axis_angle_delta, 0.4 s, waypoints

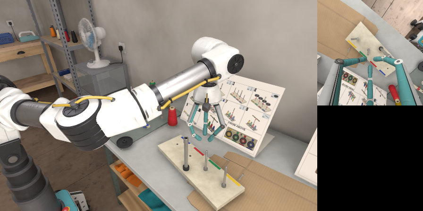R 536 -637 180, 3 1 -100, -9 100 1, 23, tips 0 -18 199, 15 9 199, -16 9 199. Base. Camera 73 -961 630, 55 67 -50, 75 -66 -6

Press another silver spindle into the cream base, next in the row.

position: 3.8 16.4 1.1; rotation: -0.37 0.70 0.61 0.9; gripper: 2.4; thumb: 0.0 0.0 0.0; index: -0.1 0.0 0.0; middle: -0.1 0.0 0.0
base: 0.0 0.0 0.0
